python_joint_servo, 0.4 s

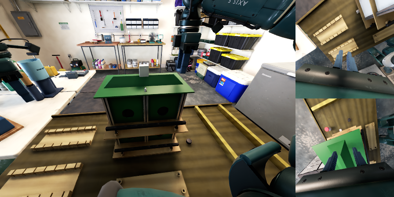R joints 137 46 -113 86 -60 104 146, 452 -278 431, 1 0 -100, -95 32 -1, 48. L joints 120 46 -99 84 -70 105 -16, 487 267 380, 0 -1 -100, -83 -56 1, 14. Torso joints 488. Base. Head -18 35. Camera 113 -27 562, 78 -25 -58, -30 -95 0
right.servo_j([2.396, 0.802, -1.979, 1.504, -1.039, 1.817, 2.552])
right.gripper.move(0.048)
left.servo_j([2.089, 0.795, -1.719, 1.465, -1.225, 1.829, -0.284])
left.gripper.move(0.014)
torso.move(0.488)
base.move(0.000, 0.000, 0.000)
head.move(-0.310, 0.618)

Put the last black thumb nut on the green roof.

right.servo_j([2.461, 1.113, -2.026, 1.824, -1.128, 1.828, 2.668])
left.servo_j([2.089, 0.795, -1.720, 1.465, -1.226, 1.829, -0.284])
head.move(-0.308, 0.618)
